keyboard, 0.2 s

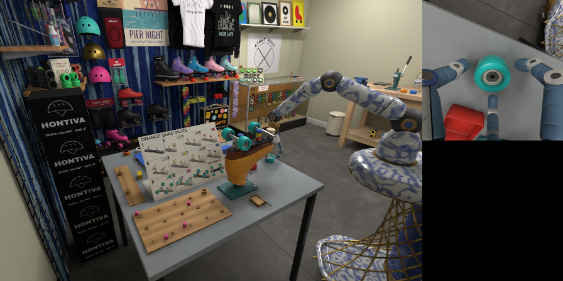R 360 626 1198, 0 100 0, 41 0 -91, 76, tips 0 -46 146, 40 23 147, -40 23 147. Base. Camera 1424, 0 40 92, 100 0 0

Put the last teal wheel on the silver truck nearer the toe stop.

> f8
